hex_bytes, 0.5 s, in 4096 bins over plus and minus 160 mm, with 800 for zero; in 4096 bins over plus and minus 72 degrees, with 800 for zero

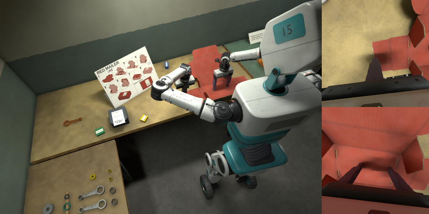R 380 1079 969, 3 99 -10, 96 0 29, 99. L 94 1042 873, 2 100 2, 96 -2 28, 0. Base. Camera 1895, -6 80 60, 100 7 0

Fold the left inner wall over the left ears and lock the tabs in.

8008008008008008003897E57179D981B7F5802FFF800800800
